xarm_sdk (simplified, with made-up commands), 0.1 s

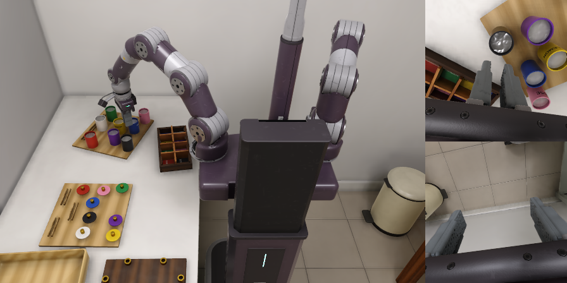R 304 -274 114, 0 0 -100, 0 100 0, 94. L 322 522 160, 0 0 -100, 86 51 0, 17. Base. Camera -820 193 1072, 74 -1 -67, -1 -100 1
right.set_servo_cartesian([304.1, -273.5, 114.1, -180.0, 0.2, -180.0])
right.set_gripper_position(850)
left.set_servo_cartesian([321.7, 522.4, 160.2, -179.9, -0.2, 120.8])
left.set_gripper_position(158)
base.move(0.0, 0.0, 0.0)

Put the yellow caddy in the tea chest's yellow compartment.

right.set_servo_cartesian([307.1, -273.6, 113.0, -180.0, 0.1, -180.0])
left.set_servo_cartesian([324.9, 522.3, 159.0, -179.7, -0.2, 120.8])
base.move(36.5, 0.0, 0.0)
